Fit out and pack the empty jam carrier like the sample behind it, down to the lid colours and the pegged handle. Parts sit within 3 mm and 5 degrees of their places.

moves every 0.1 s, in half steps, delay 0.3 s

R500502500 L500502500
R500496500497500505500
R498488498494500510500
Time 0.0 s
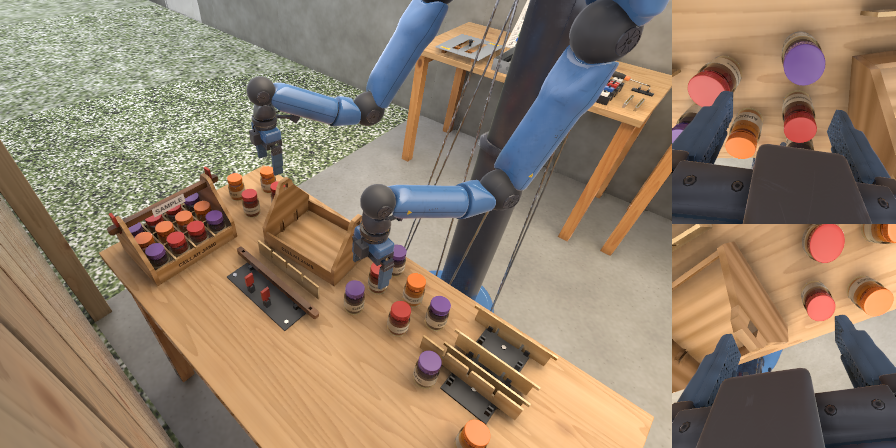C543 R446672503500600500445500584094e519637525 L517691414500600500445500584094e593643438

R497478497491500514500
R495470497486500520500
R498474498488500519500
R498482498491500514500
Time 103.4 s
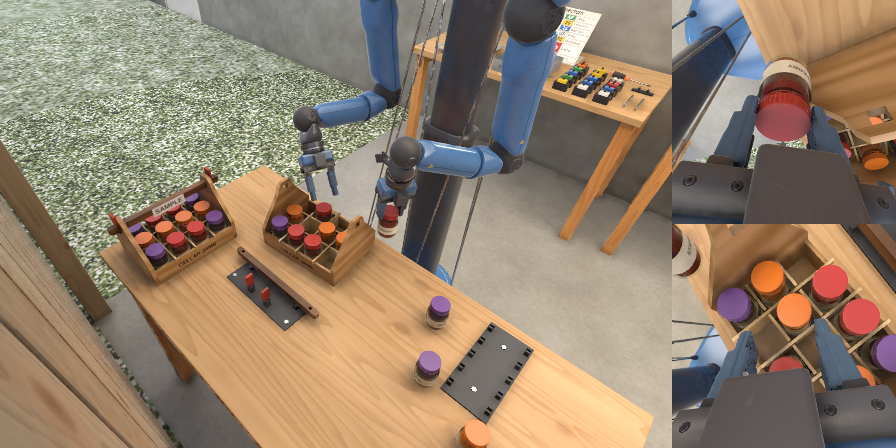C543 R485684481523577441407500464057e537644562 L533682463495599516404500472049e609646477

R404462538500528500500 L410508539502492500500
R406464539500528500500 L402514530
R418472537500524500500 L411516522
R433480531500520500500 L427516514498500500500
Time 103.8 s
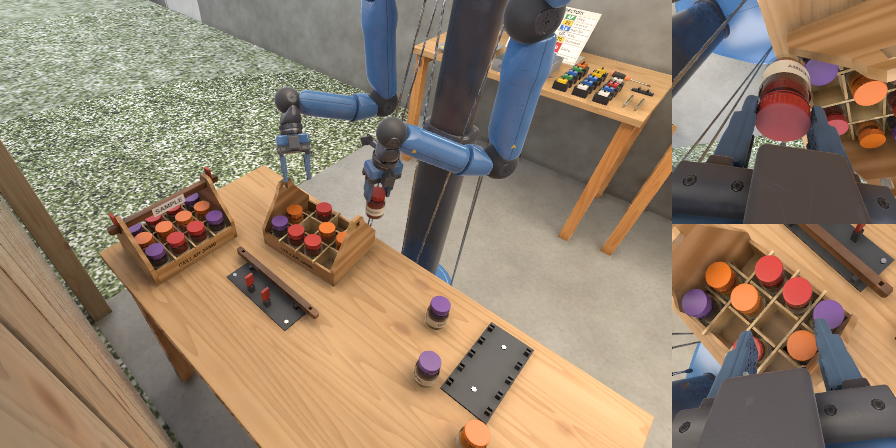C543 R465675489511577437402500483057e532646553 L523679476493598518407500464049e602647473

R456486522500514502500 L450512507
R475492516500508502500 L470506505
R489496507 L488502501
R498500500500502500500
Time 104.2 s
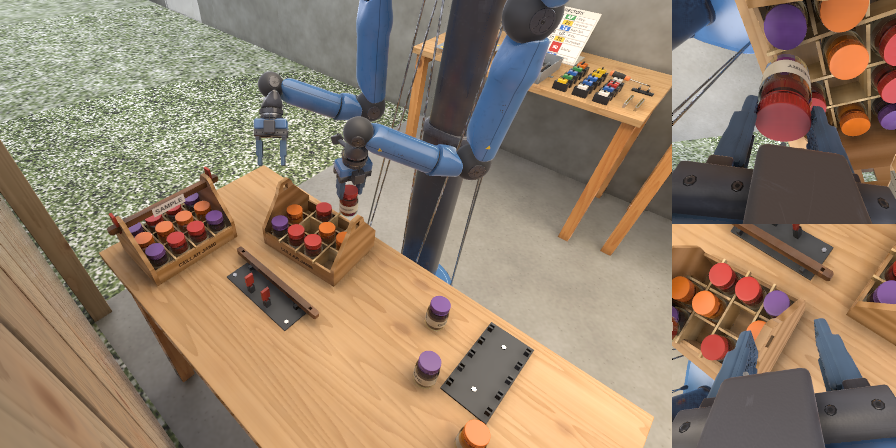C543 R447668497500577436400501501057e522647548 L504682481494598517407501463049e584647472

R502502500
hold
L498504500
L498516500
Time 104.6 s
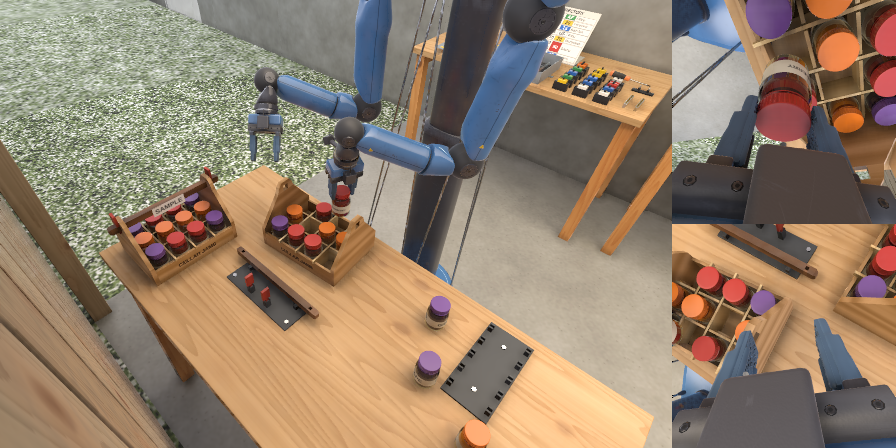C543 R443667499497577436400500505057e520647548 L500683482494598517407500463049e581646472

L498532498
L500554498498500500500
L500568500
L500570502
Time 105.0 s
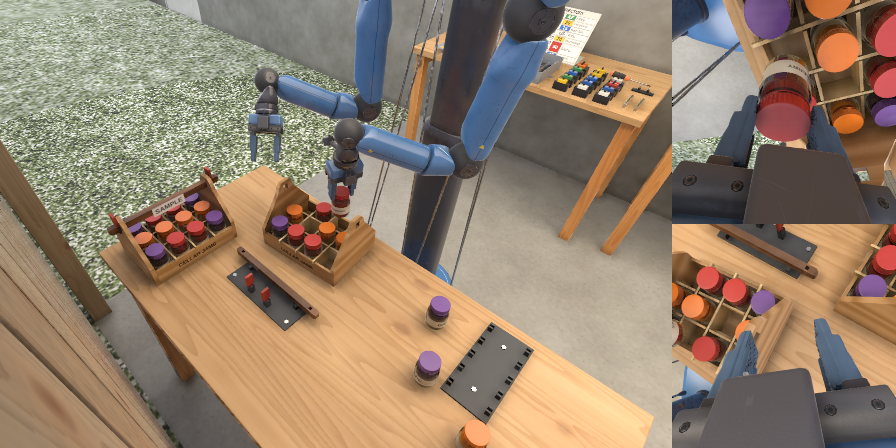C543 R443667499497577436400500506057e520647548 L499684482494598517407500463049e581646472

L502566500
L502552500
L500536500
L500524500
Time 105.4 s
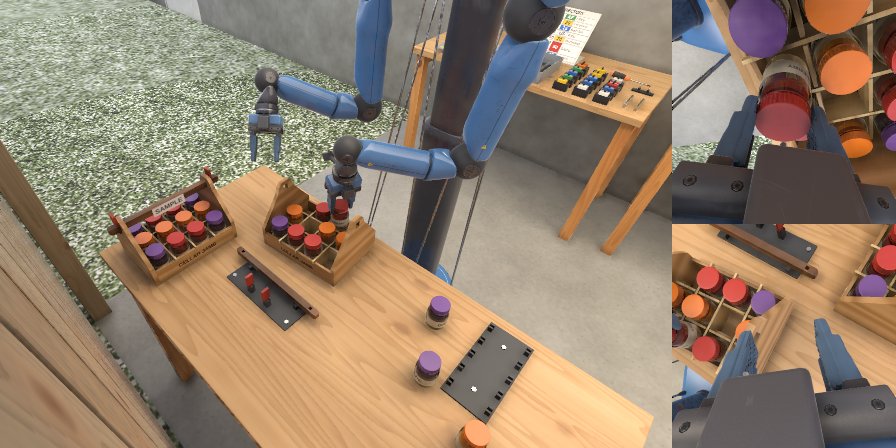C543 R443667499497577436400500505057e520647548 L499698481494599516407500463049e583647472

L500520500500500500510
L500512500500500500508
hold
hold
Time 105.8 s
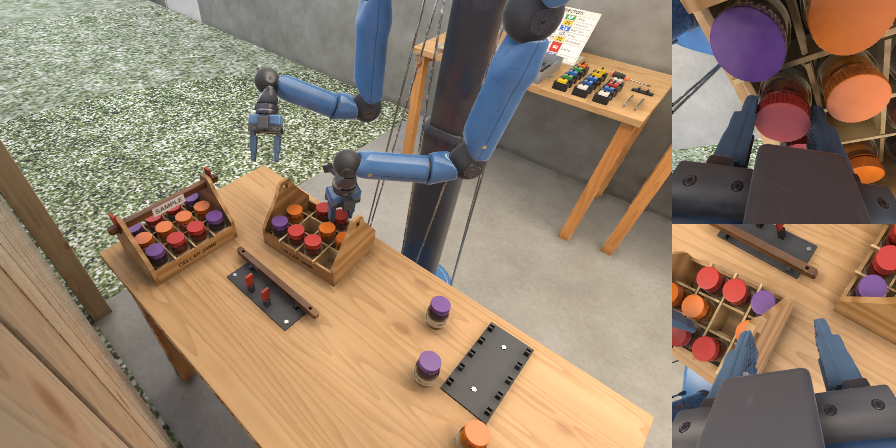C543 R443667499497577436400500505057e520647548 L499707481493599516407500463049e583647472

L502500500
L502484500
L502468500
L506460499500502500500
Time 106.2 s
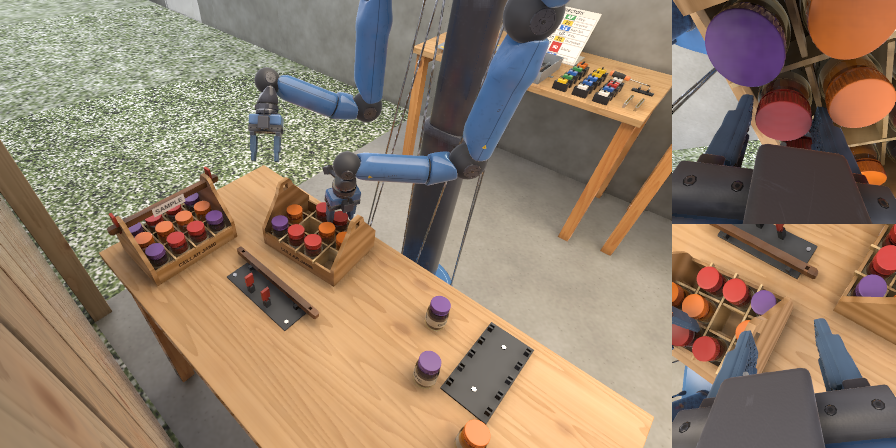C543 R443667499497577436400500505057e520647548 L499708481493599516407500463057e583647472

L515456495500506500500
L541456483498516498500
L565458471495526497511
L581460461493530497500
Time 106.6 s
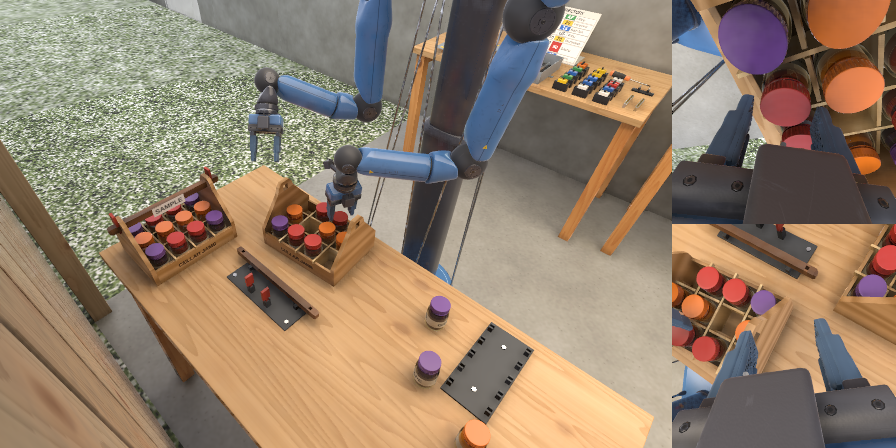C543 R443667499497577436400500505057e520647548 L500702481493599516407500463057e584647472

L588462454493534497500
L586468446494536499500
L580476437494534499500
L567488424491532498500
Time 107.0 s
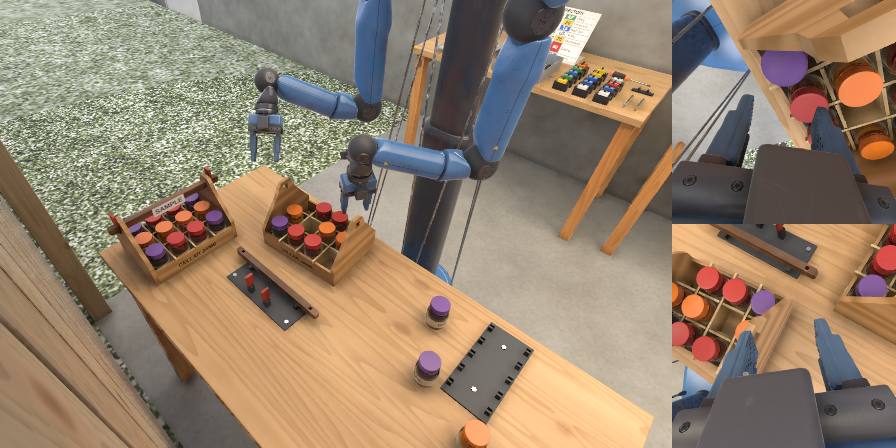C543 R443667499497577436400500505057e520647548 L512692475497599513402499479063e593647472

L552498412491532498500
L538508403494530499500
L528516395496528499500
L521518393496528499500
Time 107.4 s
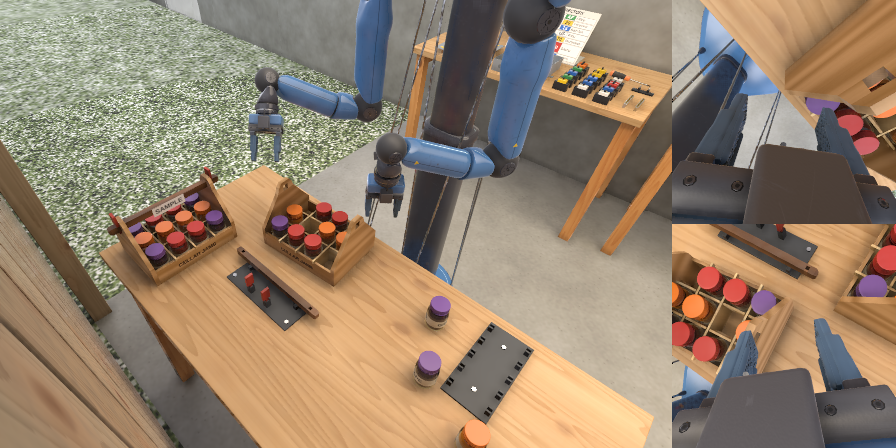C543 R443667499497577436400500505057e520647548 L529686461500600509400499505068e605647475

L517520394496530501500
L517520394496530501500
L519518393496530501500
L519518393496530501500
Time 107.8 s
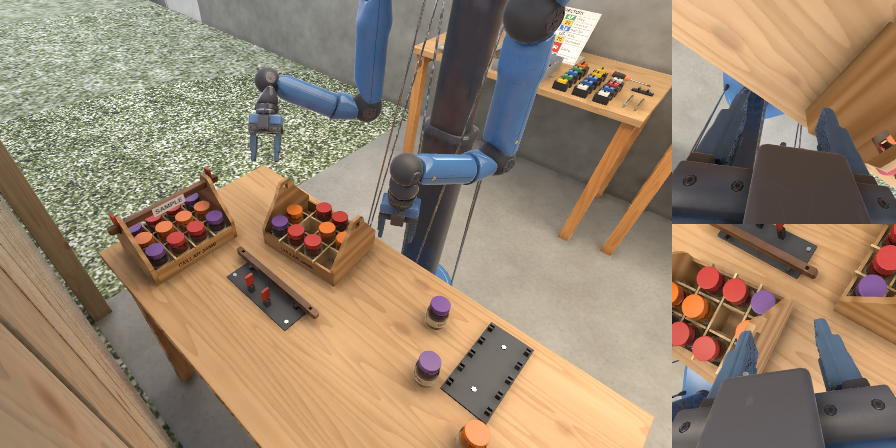C543 R443667499497577436400500505057e520647548 L536688439501600506404499527068e602647477

L517518392496532501500
L517518392496532499500
L519518391496532499500
L519518391496532501500
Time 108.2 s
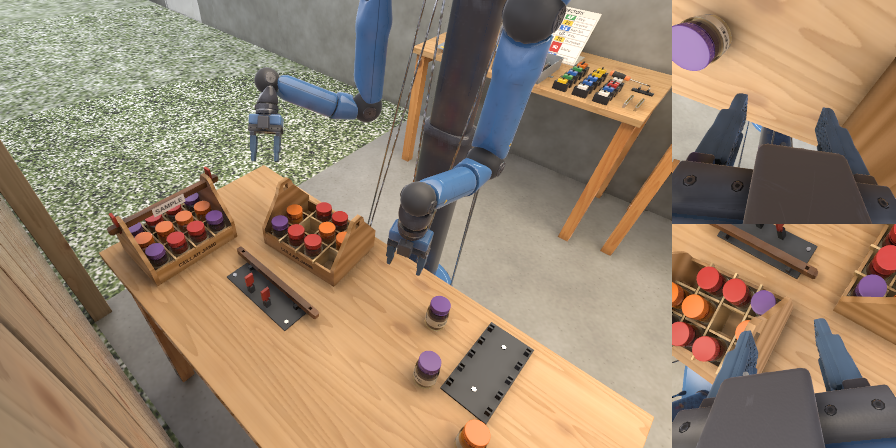C543 R443667499497577436400500505057e520647548 L540691416501600504412499548068e593647471

L517518394497532503500
L518518396497532503500
L518516396496532501500
L516514406496528501500
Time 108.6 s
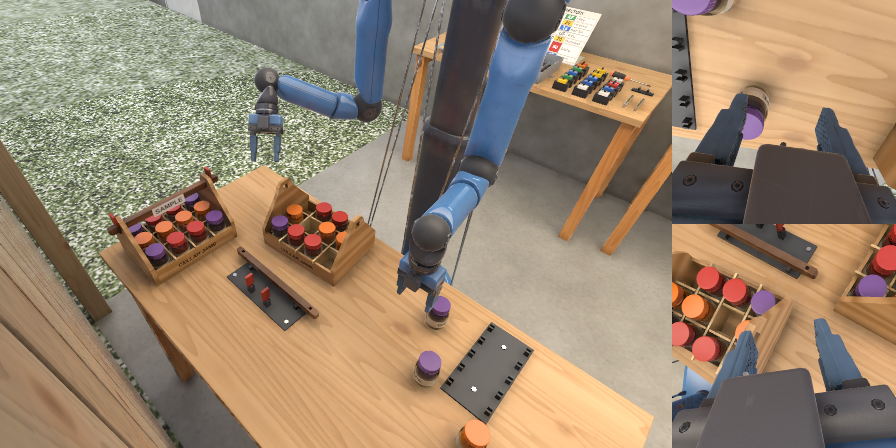C543 R443667499497577436400500505057e520647548 L544695392501600502427499568068e586646459

L513512421498524500500
L510510444498516500500
L505506466498510500500
L503504485
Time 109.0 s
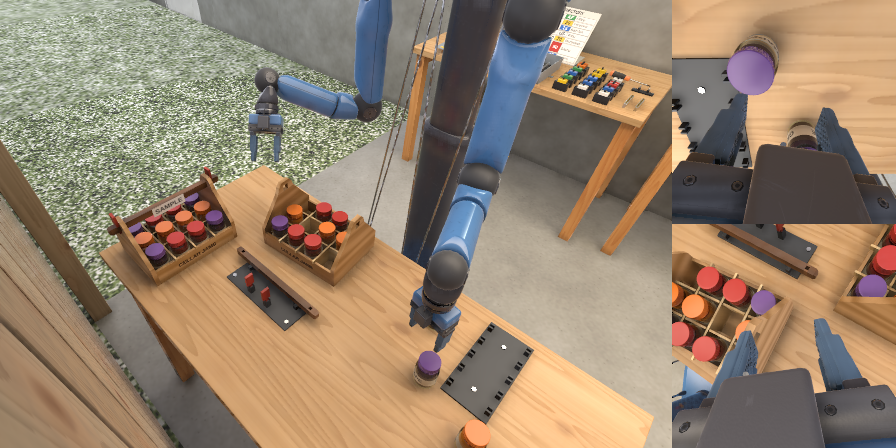C543 R443667499497577436400500505057e520647548 L548698371500600501445499583068e581642443

hold
hold
hold
hold
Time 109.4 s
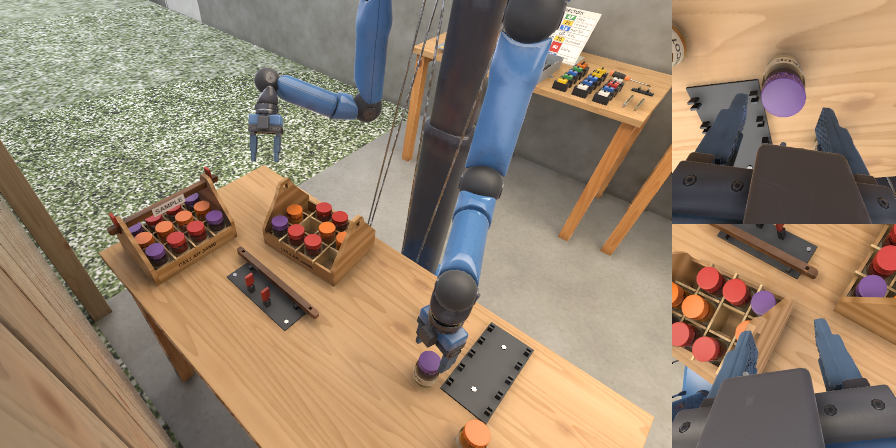C543 R443667499497577436400500505057e520647548 L549699362500600500452500588068e580639436

L500502500
L500510500
L500528500
L500540502
L500546500
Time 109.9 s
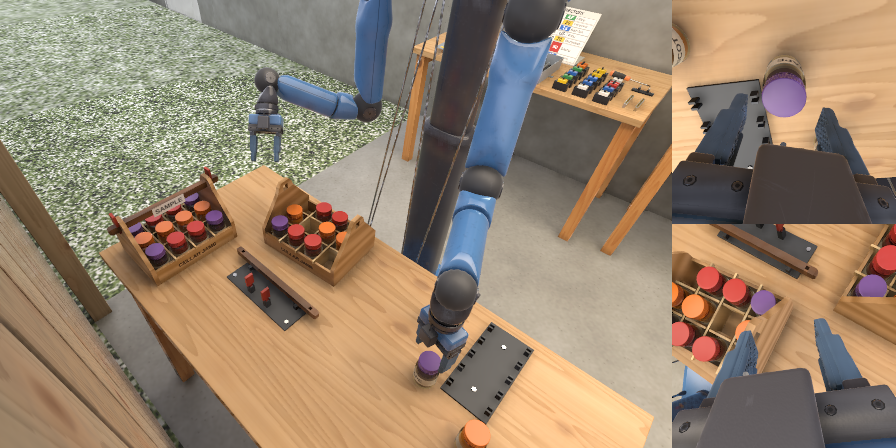C543 R443667499497577436400500505057e520647548 L549699362500600500452500588068e580639436

L500542500500500500490
L500528500
L500516500
hold
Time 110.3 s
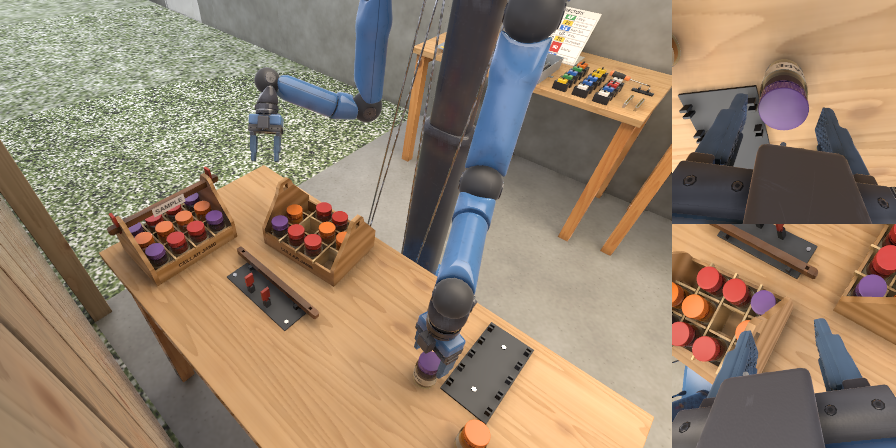C543 R443667499497577436400500505057e520647548 L549707362500600500452500588068e579638436

hold
L500500500498500500480
hold
L500502500
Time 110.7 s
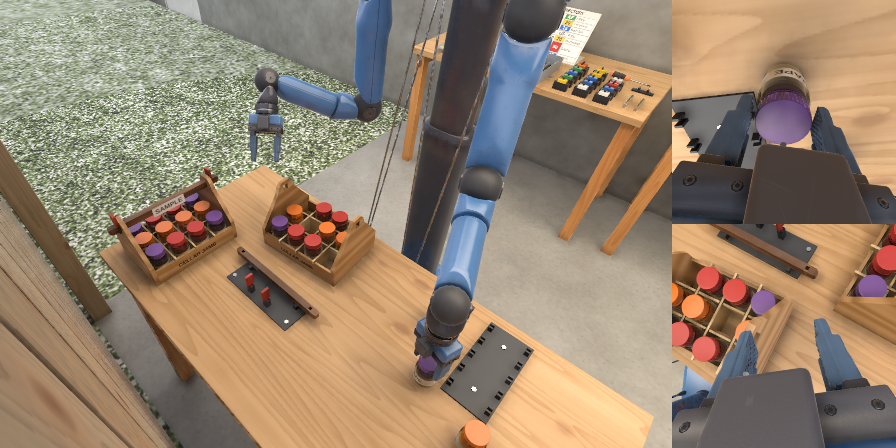C543 R443667499497577436400500505057e520647548 L549711362500600500452500588058e579638435

hold
L500500500
L500486500
L497468503500502500500
L487454515500506500500
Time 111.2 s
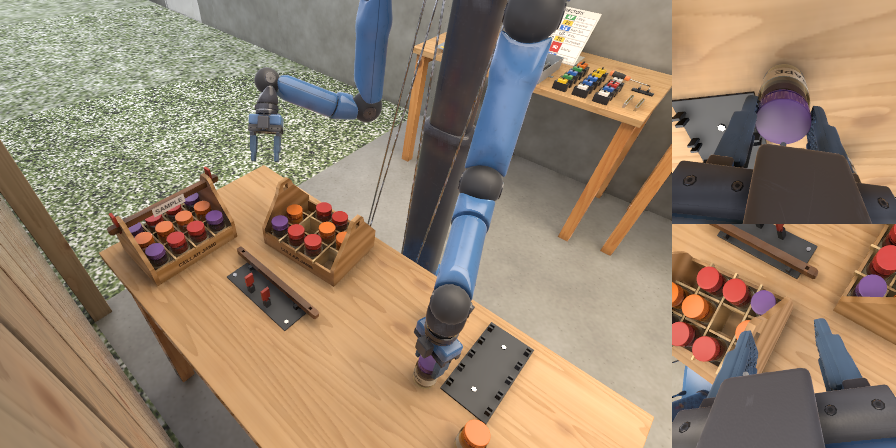C543 R443667499497577436400500505057e520647548 L549710362500600500452500588049e579638435

L476448528500510502500
L457448546500516502500
L440452563500522502500
L434458570498526502500
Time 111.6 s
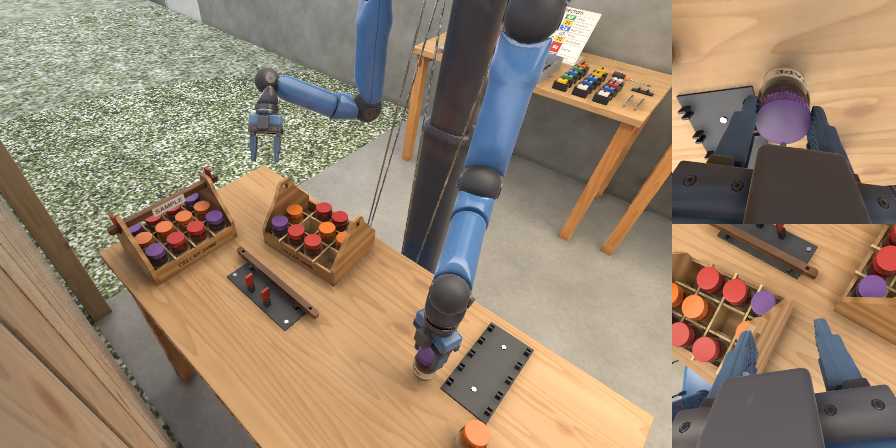C543 R443667499497577436400500505057e520647548 L547703364500600500455500589049e579639437

L433466575498526502500
L433472575500526502500
L431474575500526502500
L431476577500526502500
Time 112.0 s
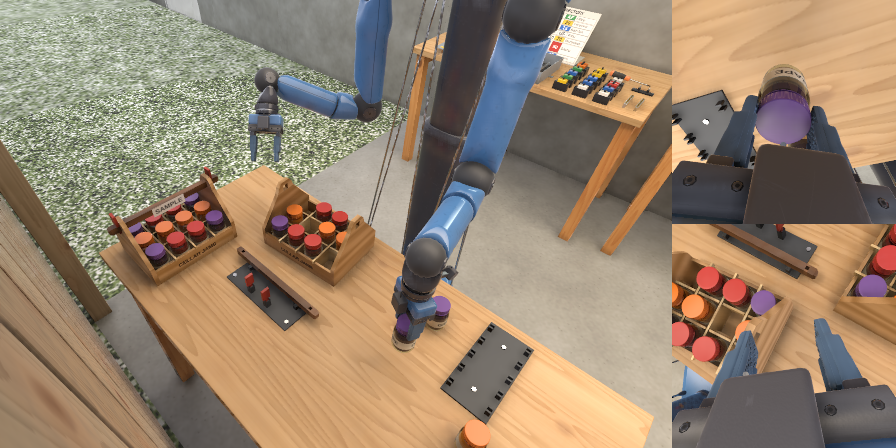C543 R443667499497577436400500505057e520647548 L534692378498600499471501596049e578642445

L432478579501526504500
L431480577501526504500
L432482579501526504500
L430482581501526504500
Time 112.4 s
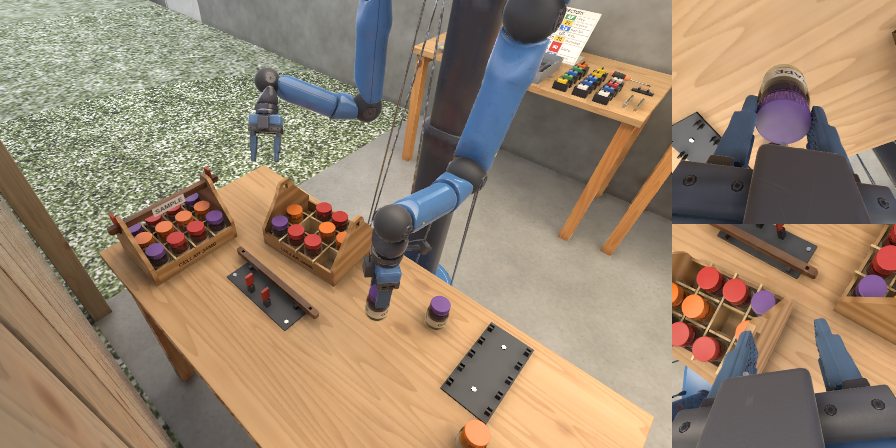C543 R443667499497577436400500505057e520647548 L519687395497600499490500600049e576643452

L432484581501524504500
L434486582501524504500
L439488585501524504500
L446492588501522504500
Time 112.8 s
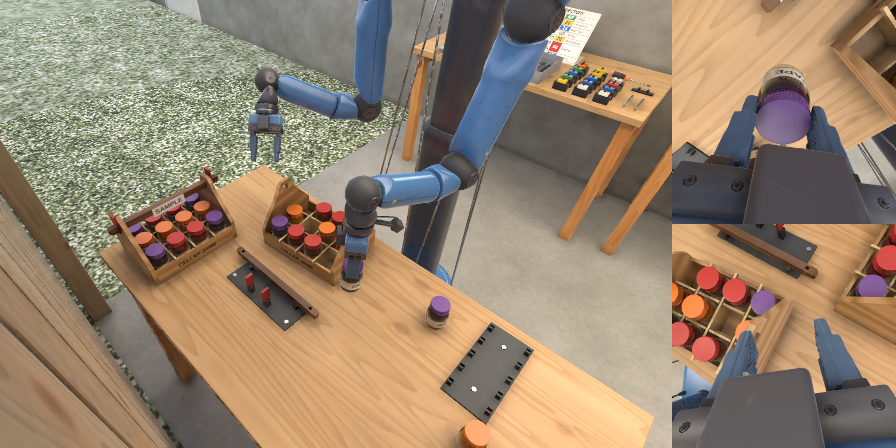C543 R443667499497577436400500505057e520647548 L504682413494600500510500599049e572643456

L455498590500522500500
L473504582499520494500
L493506569498516492500
L505506548498510492500
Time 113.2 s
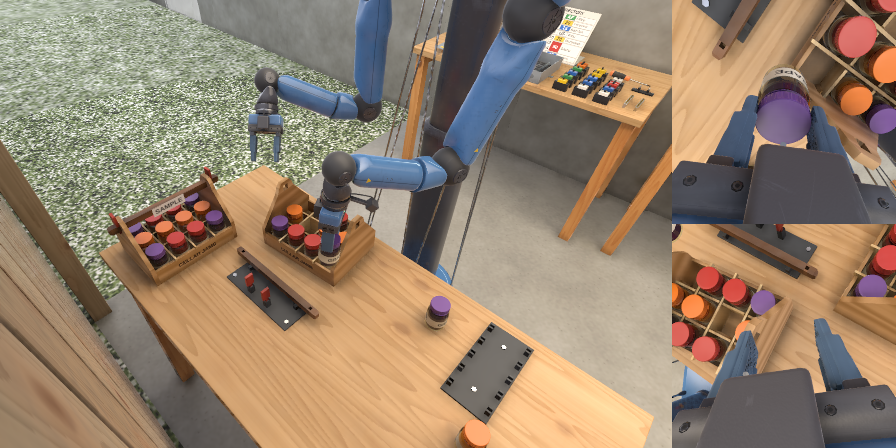C543 R443667499497577436400500505057e520647548 L491680432492600502528501596049e567643460

L510504528498506492500
L509502512499504494500
hold
hold
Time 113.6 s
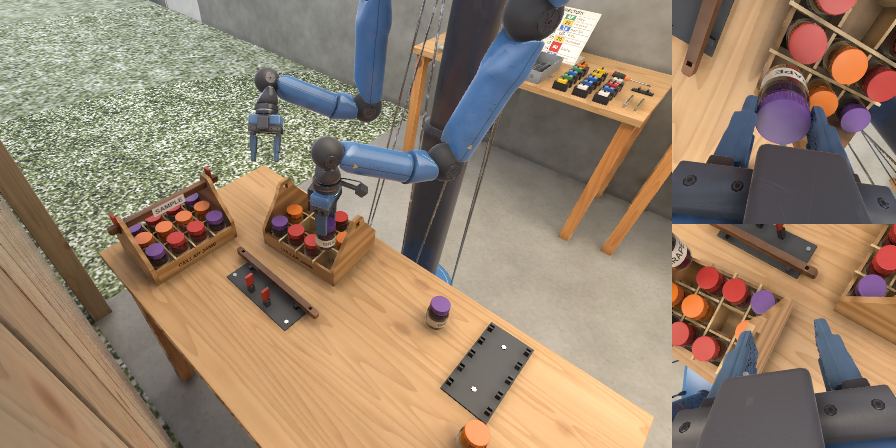C543 R443667499497577436400500505057e520647548 L489681446498600500538500592049e565642465

L503514495
L508526492
L511538493
L511546493
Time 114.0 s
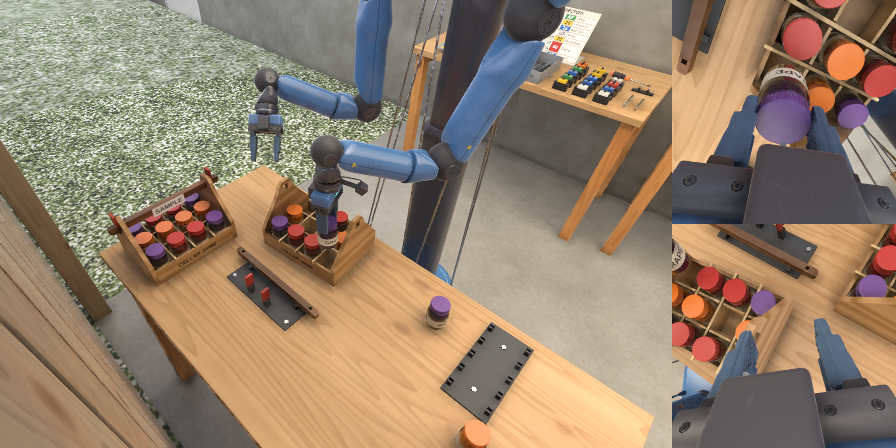C543 R443667499497577436400500505057e520647548 L490682447500600500539500592049e565642465

L507558494
L502564498
L500562500
L500556502
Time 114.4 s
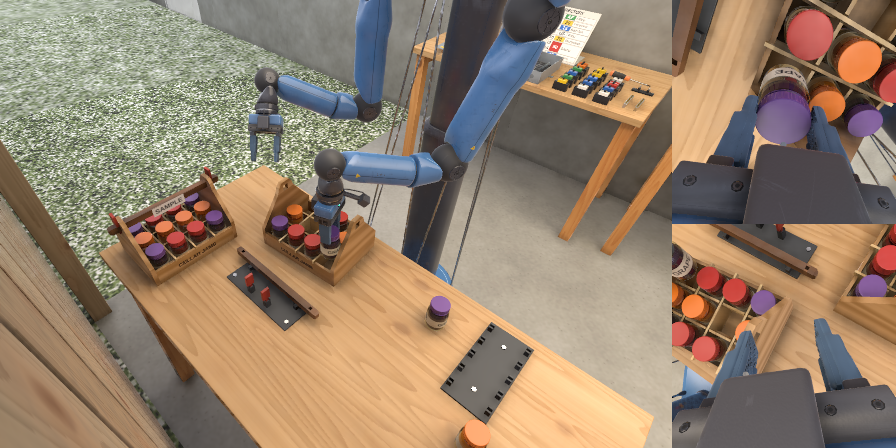C543 R443667499497577436400500505057e520647548 L492691445500600500539500592049e568643465

L500542502
L500528502
L500520500
L500516500500500502510
